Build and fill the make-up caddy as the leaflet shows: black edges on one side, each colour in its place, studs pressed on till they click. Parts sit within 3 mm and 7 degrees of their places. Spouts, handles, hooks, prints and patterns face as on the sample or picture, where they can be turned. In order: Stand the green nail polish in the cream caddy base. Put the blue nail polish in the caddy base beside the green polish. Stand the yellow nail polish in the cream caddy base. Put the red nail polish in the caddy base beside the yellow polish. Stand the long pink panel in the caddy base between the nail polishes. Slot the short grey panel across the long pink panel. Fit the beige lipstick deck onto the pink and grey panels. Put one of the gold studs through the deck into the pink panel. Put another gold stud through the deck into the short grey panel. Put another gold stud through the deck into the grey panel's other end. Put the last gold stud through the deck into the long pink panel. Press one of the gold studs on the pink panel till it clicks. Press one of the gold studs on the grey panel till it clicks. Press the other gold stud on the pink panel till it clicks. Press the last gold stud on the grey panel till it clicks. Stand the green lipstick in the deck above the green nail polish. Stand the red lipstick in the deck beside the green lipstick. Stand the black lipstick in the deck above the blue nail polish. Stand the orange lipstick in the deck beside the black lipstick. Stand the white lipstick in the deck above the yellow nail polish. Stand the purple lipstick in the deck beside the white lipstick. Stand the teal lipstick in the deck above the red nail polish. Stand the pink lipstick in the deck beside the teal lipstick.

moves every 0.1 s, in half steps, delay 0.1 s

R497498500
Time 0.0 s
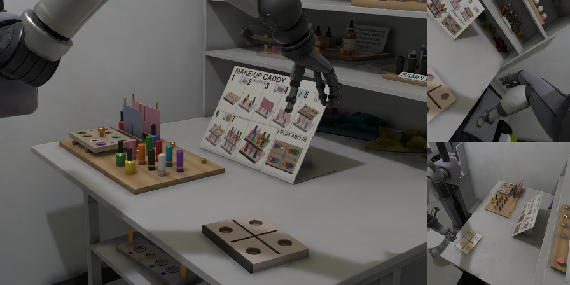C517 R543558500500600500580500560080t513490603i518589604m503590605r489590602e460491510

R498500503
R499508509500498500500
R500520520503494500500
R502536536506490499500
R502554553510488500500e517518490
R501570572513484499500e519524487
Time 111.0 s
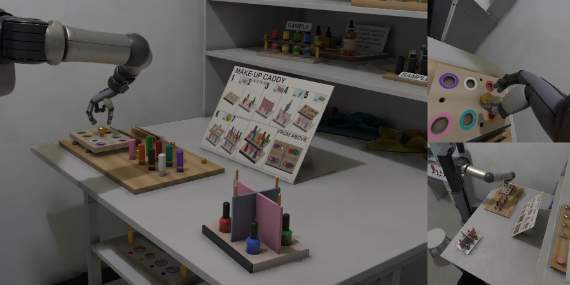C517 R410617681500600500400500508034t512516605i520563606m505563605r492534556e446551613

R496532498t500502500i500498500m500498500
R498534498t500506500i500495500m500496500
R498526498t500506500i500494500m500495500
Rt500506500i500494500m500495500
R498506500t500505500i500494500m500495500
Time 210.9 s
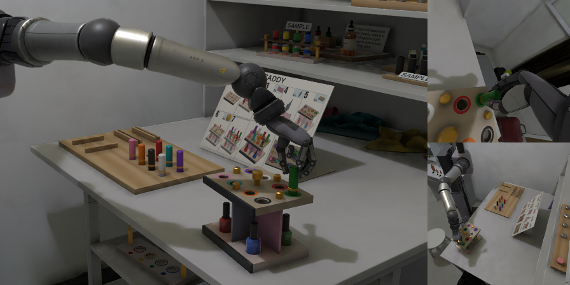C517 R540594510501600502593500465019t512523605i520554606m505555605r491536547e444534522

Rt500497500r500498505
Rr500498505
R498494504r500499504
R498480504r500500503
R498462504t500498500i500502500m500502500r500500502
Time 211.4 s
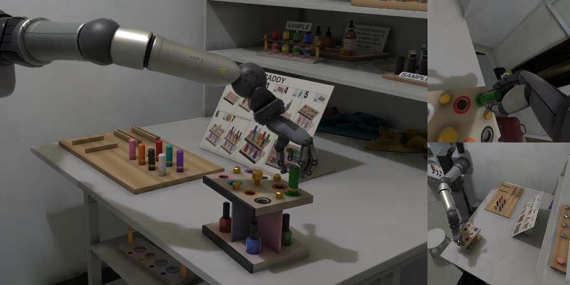C517 R540594510501600502593500464028t512519605i520560606m505559605r492534554e444534522

R489452519500494500500
R477452541500488500500r500500501
R461460574500480500500
R445472603500472500500
R436482622500466500500
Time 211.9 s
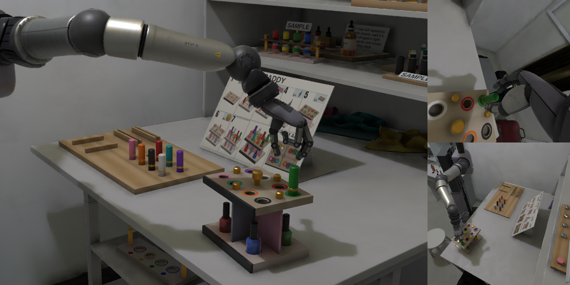C517 R536586517501600502596500471032t512517605i520562606m505561605r491534555e440530519

R429490632500464500500
R427496633500464500500
R427500633500462500500
R425506633500462502500
R425508633500462502500
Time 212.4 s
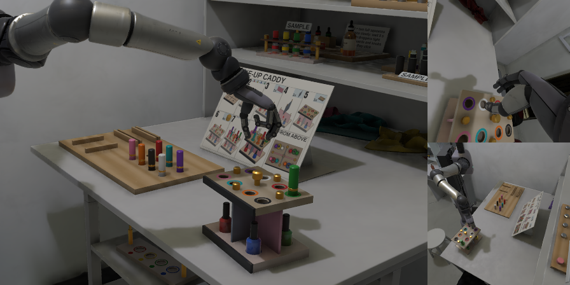C517 R523585543501600501600499496032t512517605i520562606m505561605r491534555e432522514

R425512633500462502500
R425512633500462500500
R425516631500464500500
R423518631500464500500
R423520629500464500500
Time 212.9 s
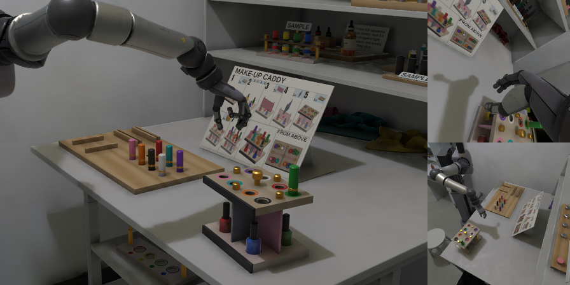C517 R506588572500600501597500524032t512517605i520562606m505561605r491534555e433522515

R423524629500464500500
R423526627500464500500
R423530627500464500500
R421532627500464500500
R421534627500464500500
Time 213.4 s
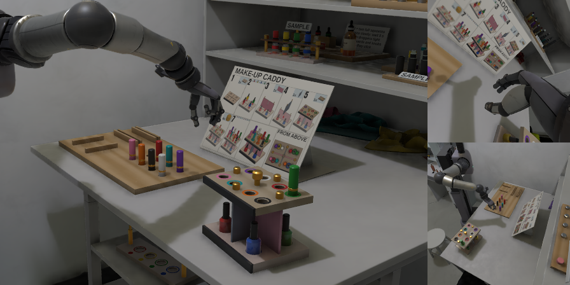C517 R491594597500600500588500548032t512517605i520562606m505561605r491534555e441527520

R421536625500464500500
R422538623500464500500
R422540623500464500500
R422542623500466500500
R422546621500466500500
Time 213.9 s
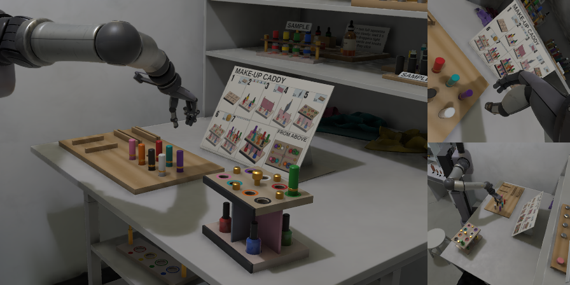C517 R477601620500600500575500566032t512517605i520562606m505561605r491534555e450536530

R422548619500466500500
R424552613500468500500e532572594
R429554603500470500500e524568594
R447554577502478500500e511560571
R467548550502486500500e505542546
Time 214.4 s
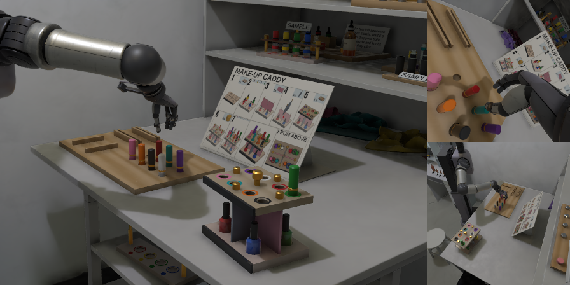C517 R462613644500600499557501582032t512517605i520562606m505561605r491534555e459552552

R482534523e501524522
R491520509e501508512
Re500504504
hold
hold
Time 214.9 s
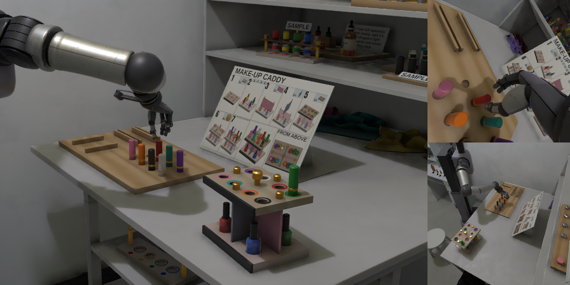C517 R460617647500600500555500584032t512517605i520562606m505561605r491534555e460555555

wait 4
R498500498
hold
hold
hold
R498512498
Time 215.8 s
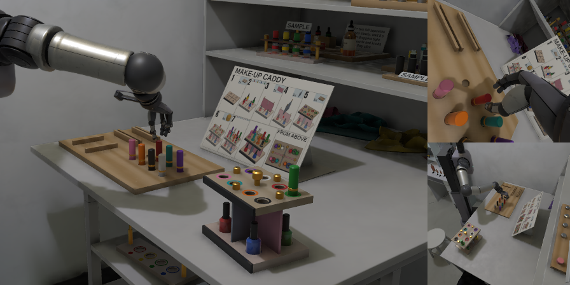C517 R460617647500600500555500584032t512517605i520562606m505561605r491534555e459555555

R498526498t500502500i500499500
R498536498t501507499i500496499m500497499r500500499
R498538500t500504500i500496500m500497500r501500500
R498528500t500505500i500495500m500495500r501500500
R498518500t500503500i500496500m500496500r500500501
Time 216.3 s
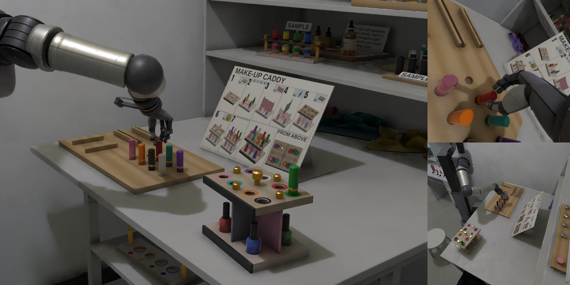C517 R460624647500600500555500584024t513522604i520558605m505558605r492534555e459557556

Rt500504500i500495500m500495500
Rt500504500i500495500m500495500
Rt500504500i500495500m500496500
Rt500499500i500499500m500495500
Rt500502500i500498500m500499500
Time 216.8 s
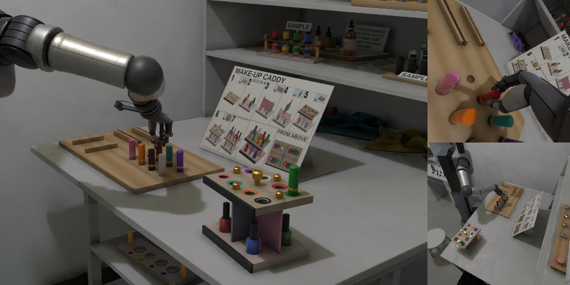C517 R460625647500600500555500584015t513524605i520553606m505552605r492534556e459557556

Rt501508498i499496499m500498499r500500499
Rt501514496i499494498m500497498r500500497
Rt501512496
R498488500t501511497i499493498m500495498
R498468500r500500498
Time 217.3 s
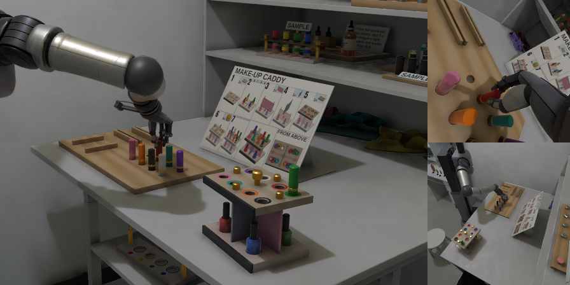C517 R460625646500600500555500584013t513527604i520553606m505552605r492534553e459557556

R500436496r500500498
R505404488500502500500t501511497r500500498
R518386471500506498500t501512497r500500498
R532386446500510500500r500500498
R545402421500514500500t501512496m500495498r500500498
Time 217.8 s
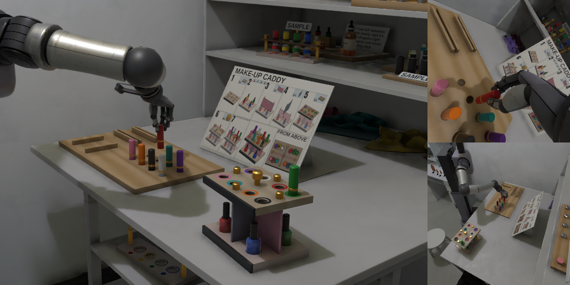C517 R462607643500600500557500582013t513526605i520552606m505552605r492534550e459549549

R559422402500518500500t501513496i498492497r500501498
R565438392500520500500r500501498
R568448386498522500500
R570454384498522500500r500501499e442436412
R570458382500522500500e435438417
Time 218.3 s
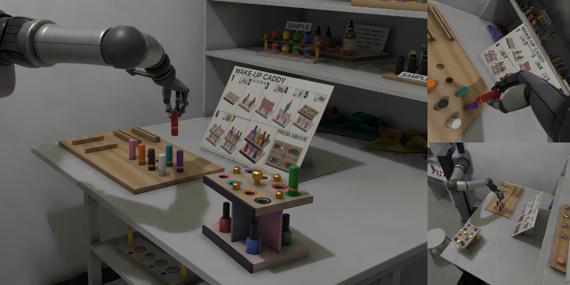C517 R475594621500600500568500574013t513526604i520552605m505552605r492535548e450536530

R572460381500522500500e435444429
R572462381500522500500e434450437
R572466381500524500500t502514496m500494498r500501499e437458448
R572468381498524500500e441464454
R572470379498524500500
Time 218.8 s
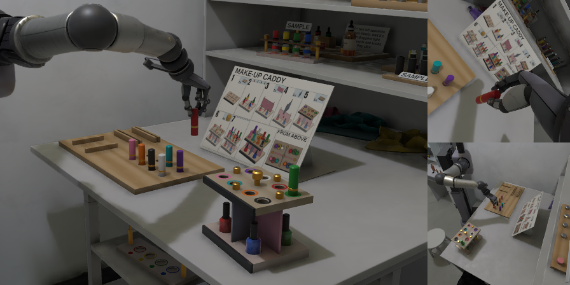C517 R490587597500600500578500562013t513526605i520552605m505552605r492536547e438526518

R572472379498524500500t501515495i499491497
R572476377500524500500
R572478377500524498500
R570482376500524498500
R570484376498522498500
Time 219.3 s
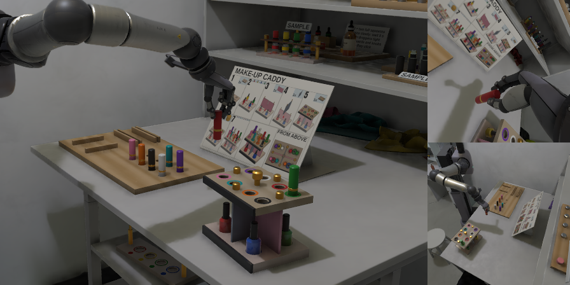C517 R505582572500600500588500548012t513527604i521552605m506552605r492536547e429523512

R570488376498522500500
R572490377500524500500
R572492377500524500500
R570496376500524500500
R570500376498524500500
